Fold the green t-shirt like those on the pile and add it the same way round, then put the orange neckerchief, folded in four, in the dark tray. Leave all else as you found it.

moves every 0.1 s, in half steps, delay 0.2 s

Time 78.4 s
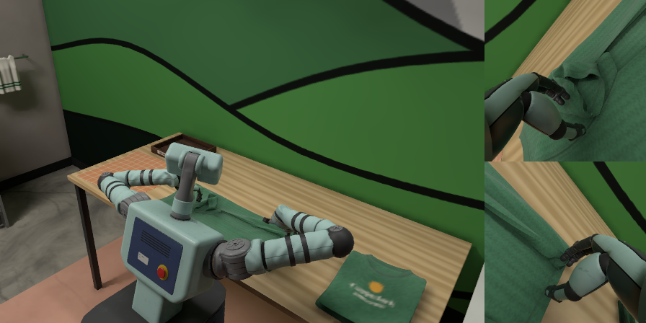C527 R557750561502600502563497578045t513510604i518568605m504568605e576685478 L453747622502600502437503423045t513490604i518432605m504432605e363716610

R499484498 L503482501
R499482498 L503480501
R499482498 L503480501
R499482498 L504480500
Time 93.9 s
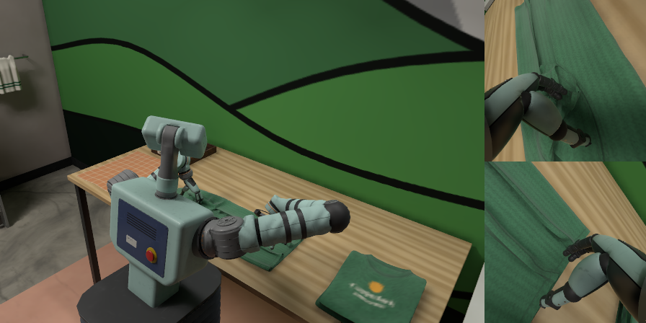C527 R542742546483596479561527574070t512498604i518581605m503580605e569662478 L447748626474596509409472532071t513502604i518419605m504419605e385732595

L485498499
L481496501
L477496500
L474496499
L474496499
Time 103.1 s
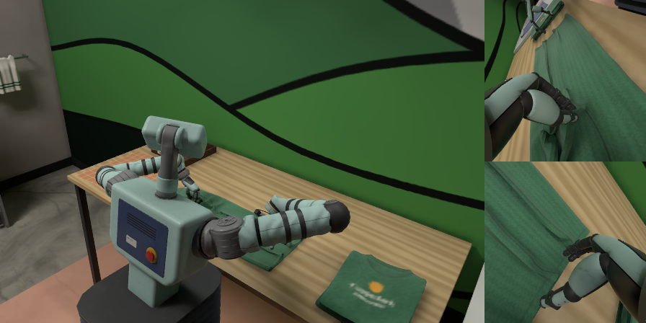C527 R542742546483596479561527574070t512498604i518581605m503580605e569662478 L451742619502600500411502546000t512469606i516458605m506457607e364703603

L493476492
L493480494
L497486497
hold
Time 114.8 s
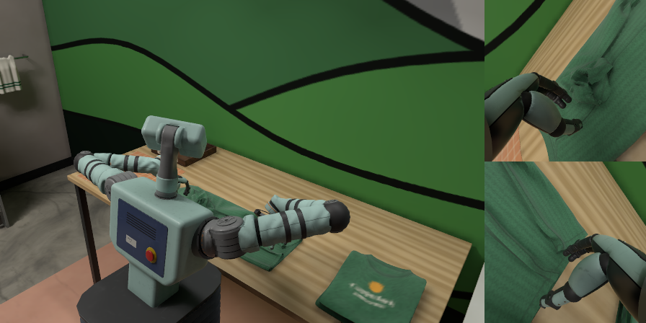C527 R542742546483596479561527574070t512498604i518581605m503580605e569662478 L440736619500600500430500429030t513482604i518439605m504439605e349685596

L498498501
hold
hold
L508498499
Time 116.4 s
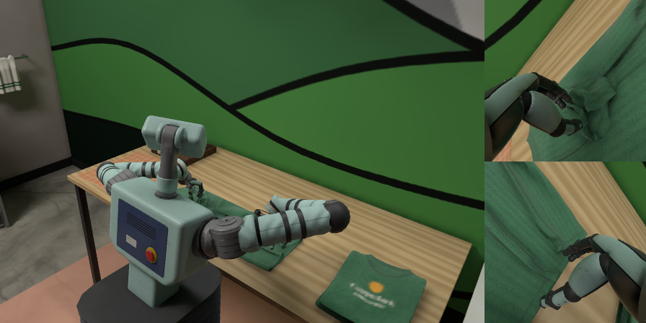C527 R542742546483596479561527574070t512498604i518581605m503580605e569662478 L456739620500600500436500423030t513482604i518439605m504439605e366701605

L514522497
L507524497
L501522497
L499520498
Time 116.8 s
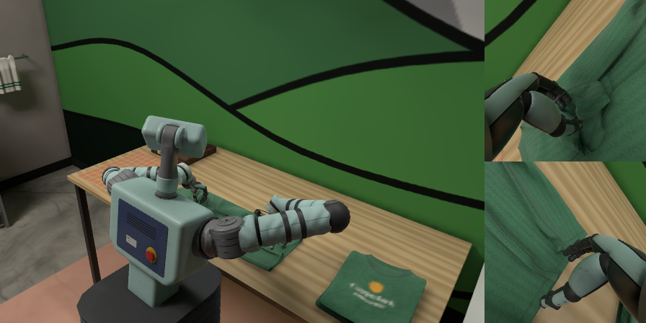C527 R542742546483596479561527574070t512498604i518581605m504580605e569662478 L460745620500600500436500423030t513482604i518439605m504439605e371708605

L497516499
L497508499
L499500498
hold
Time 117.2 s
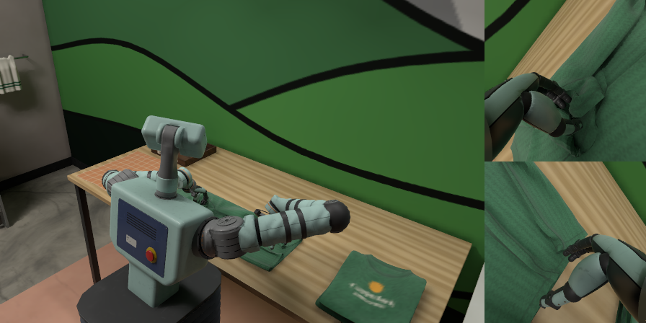C527 R542742546483596479561527574070t512498604i518581605m503580605e569662478 L460749620500600500436500423030t513482604i518439605m504439605e370710604

hold
L499498498t500496500i500504500m500505500
L499500498
L501500497t500496500m500505500
L501500497t500496500i500504500m500505500
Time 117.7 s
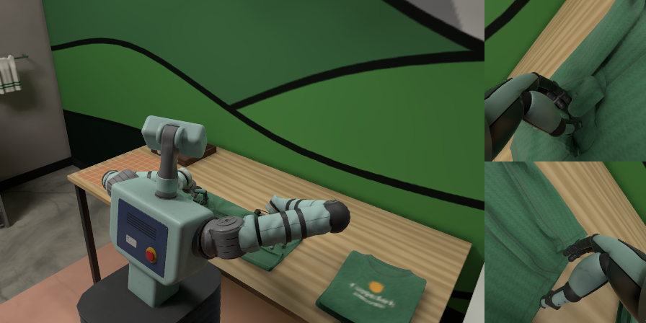C527 R542742546483596479561527574070t512498604i518581605m503580605e569662478 L460750620500600500436500423024t513479604i518442605m504443605e370711604

Lt500496500m500505500
Li500504500m500505500
Lt500496500i500504500m500505500
Lt500496500i500504500m500505500
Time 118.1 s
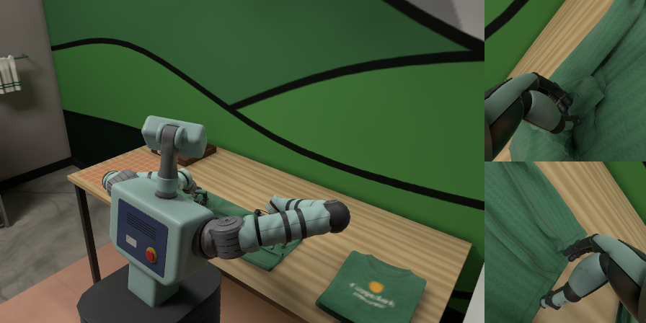C527 R542742546483596479561527574070t512498604i518581605m504580605e569662478 L461750620500600500436500423015t513475604i518446605m504449605e371711604

Lt500496500i500504500m500505500
Lt500496500i500504500m500505500
Lt500496500i500504500m500505500
Lt500496500i500504500m500505500
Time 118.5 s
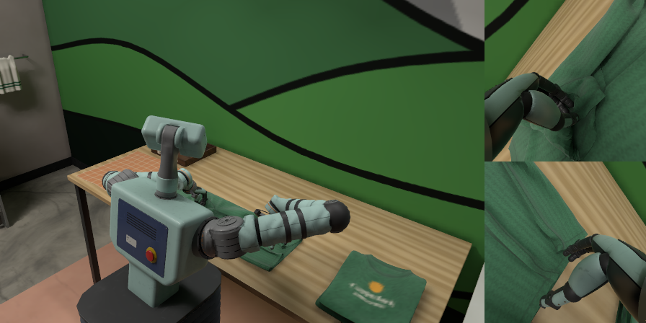C527 R542742546483596479561527574070t512498604i518581605m503580605e569662478 L461750620500600500436500423005t513471604i518451605m504455605e371711604

Lt500496500i500505500m500506500
Lt500496500i500505500
Lt500495500i500505499
Lt500494500i500506499
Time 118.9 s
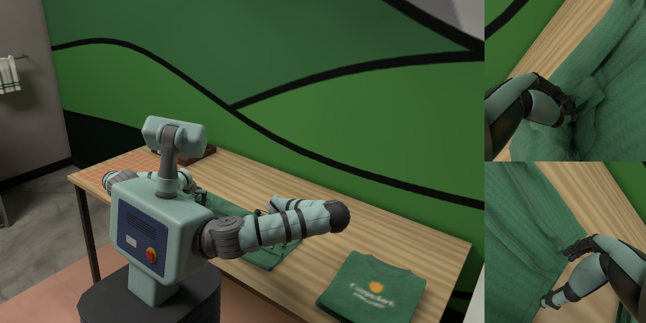C527 R542742546483596479561527574070t512498604i518581605m503580605e569662478 L461750620500600500436500423000t513468605i518455606m504460606e371711604

Lt500492499i500506498
hold
Lt500490497m500503498
Lt501483494i498510496m500505497
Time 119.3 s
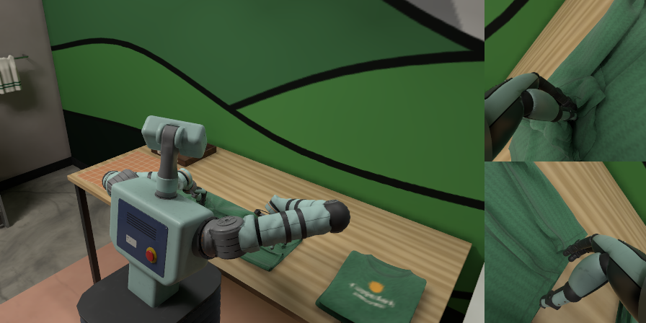C527 R542742546483596479561527574070t512498604i518581605m503580605e569662478 L461750620500600500436500423000t513466606i519456606m504461606e371711604

L499492496t502478491i497514494m501506496
L497484493t502479492
L499478492
L499474492i502516494
L500470489m499504498
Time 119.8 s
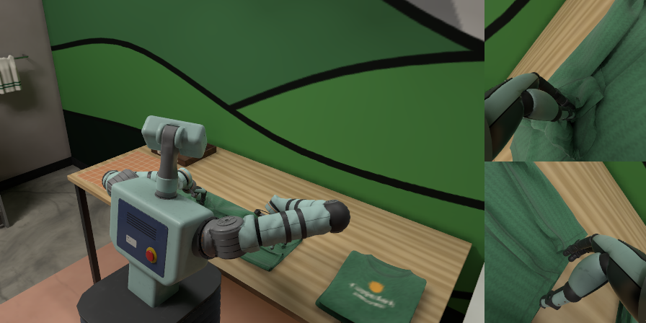C527 R542742546483596479561527574070t512498604i518581605m503580605e569662478 L460748619500600500436500423000t512464605i514454606m505464604e371710604

L501468491
L503468492
L503466492
L504464494
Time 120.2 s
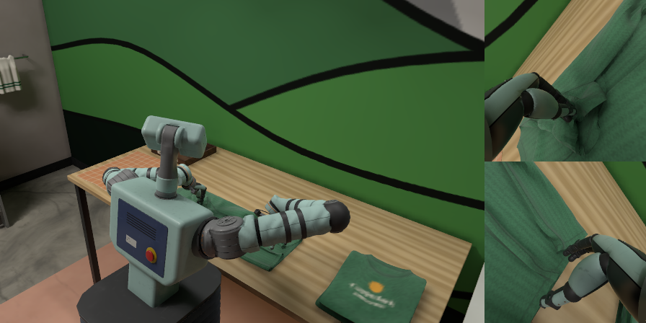C527 R542742546483596479561527574070t512498604i518581605m503580605e569662478 L461742618500600500436500423000t514461605i515456606m504467602e372706606

L504464494t498501500i503503499m499492503
L505464496t498502500m499491503
L506466498
L506468498t499498498i500506498m500496501
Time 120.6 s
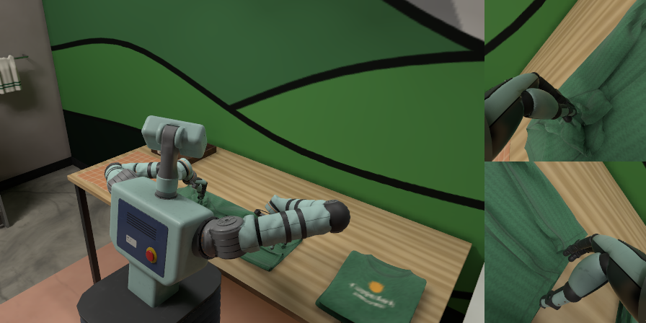C527 R542742546483596479561527574070t512498604i518581605m503580605e569662478 L462735617500600500436500423000t514462605i516454606m504464603e374702609

L506470498t499497499i500505499e516494509
L506474500t499496499
L504478500t499495499i500505499
L502484499t499496499i499504499
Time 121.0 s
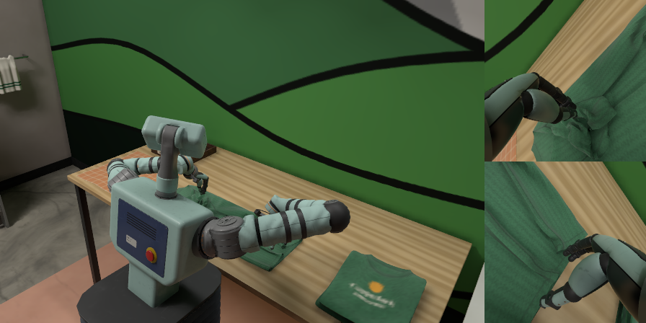C527 R542742546483596479561527574070t512498604i518581605m504580605e569662478 L463729617500600500436500423000t514464605i518456606m504459605e375700610

Lt499498499i499503499
hold
Lt500497499
Lt500496499i500504499
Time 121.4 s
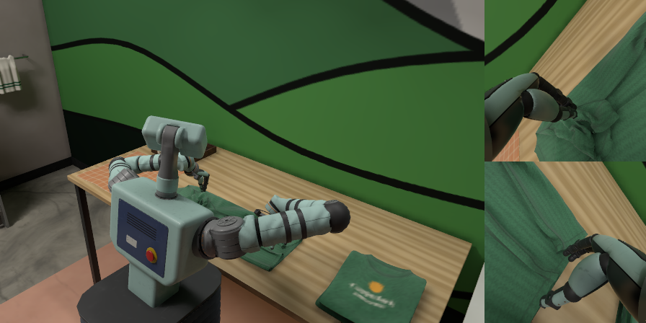C527 R542742546483596479561527574070t512498604i518581605m503580605e569662478 L464726617500600500436500423000t513464605i518456606m504459605e377699611

hold
hold
Lt500497499
Li499503499
hold
hold
Li500503499
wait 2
Lt499497499
Li500502500
Lt499497499
hold
Lt500496498
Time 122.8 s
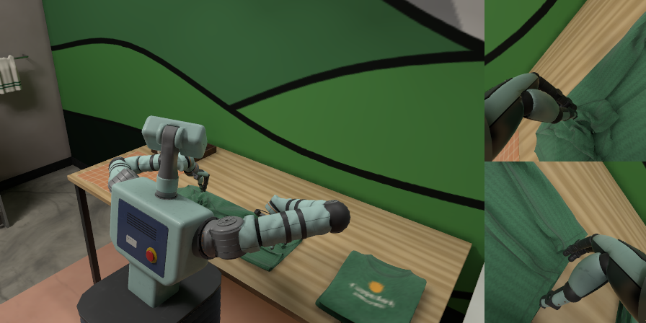C527 R542742546483596479561527574070t512498604i518581605m503580605e569662478 L464726617500600500436500423000t513465605i518457606m504459605e377699611

Li499503499
Li499504499
Lt500495499m500501500
hold
L499496498500504500500t500502500i500498500m500495501
L499496498500510500500t499513500i501487501m500484501
L497498499502514499500t499521500i501480500m500481501
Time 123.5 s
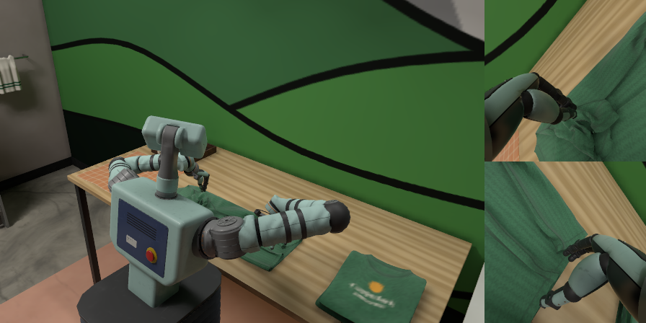C527 R542742546483596479561527574070t512498604i518581605m503580605e569662478 L464726617500600500436500423000t513464605i518457606m504459605e377699611

L496498500502516499500t500519500i500482499m500482500
L496498500500518500500
L497500499500520500500i499495499
L498500501500520500500
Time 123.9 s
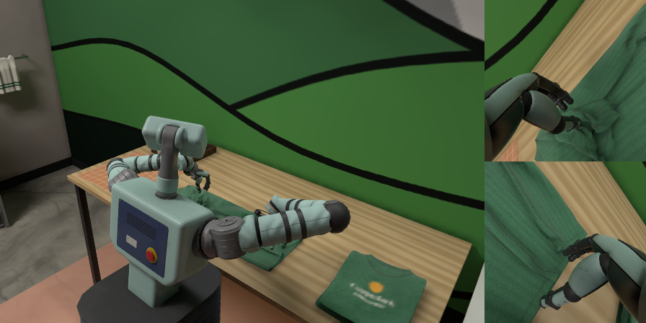C527 R542742546483596479561527574070t512498604i518581605m503580605e569662478 L463726617500600501428501431032t512483605i518438606m504439606e373699610

L496500501500522500500
L494502500499524498500
L494502500499524498500
L494504500500524500500
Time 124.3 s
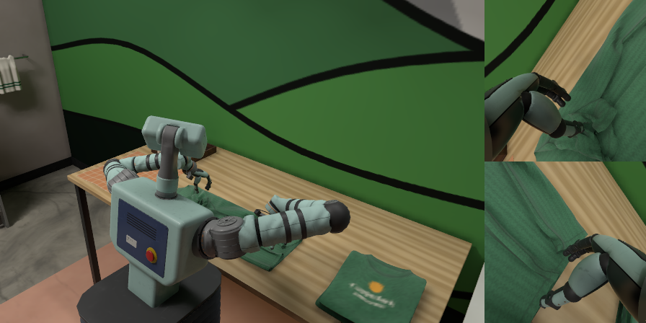C527 R542742546483596479561527574070t512498604i518581605m503580605e569662478 L463727618500600501418500442038t513486605i518435605m504436606e371700609

L494504502500524500500e493516492
L494504502502526499500
L492506501502526499500
L492508501500526500500
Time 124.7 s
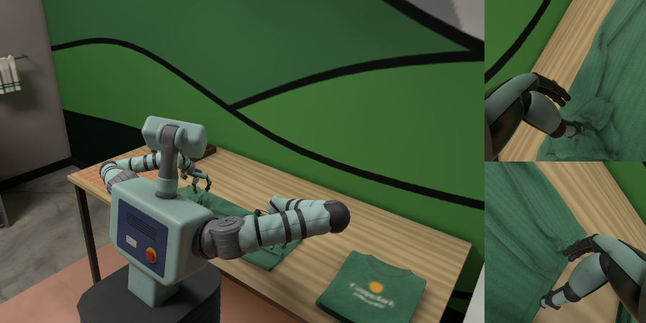C527 R542742546483596479561527574070t512498604i518581605m504580605e569663478 L462729618501600500408501461038t513486605i518435605m504436606e368702606

L493508503500528500500
L493508503500528500500
L493510503500526500500
L493510503500526500500
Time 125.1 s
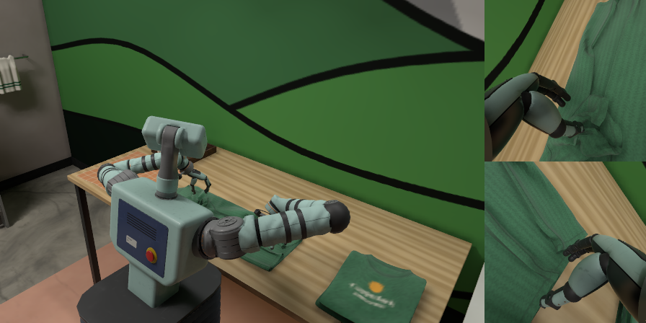C527 R542742546483596479561527574070t512498604i518581605m503580605e569662478 L460730619501600501402501479038t513486605i518435605m504436606e366703605

L492510501500528500500
L492510501500528500500
L491510504500526500500
L491512504500526500500
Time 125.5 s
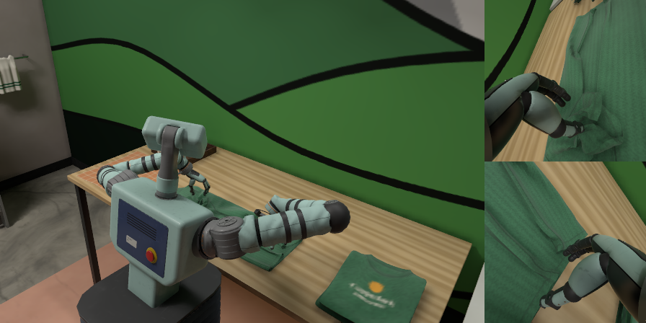C527 R542742546483596479561527574070t512498604i518581605m503580605e569662478 L459733620502600500400502500038t513486605i518435605m504436606e366705604

L493512503500526500500
L493510503500524500500e513516499
L492510501502524499500
L490510502500524500500
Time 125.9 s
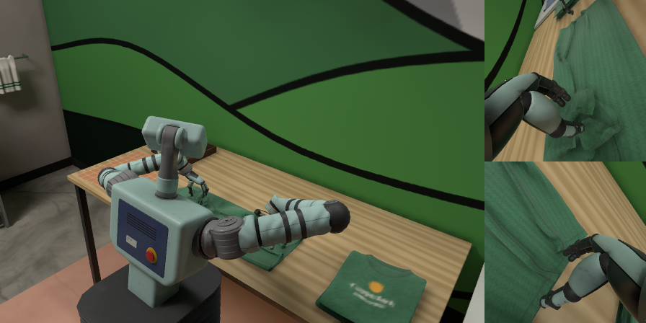C527 R542742546483596479561527574070t512498604i518581605m504580605e569662478 L457737621502600499402502521038t513486605i518435605m504436606e367707604

L491512504500522500500
L491514504500520500500
L493516503500518500500
L494520502500514500500
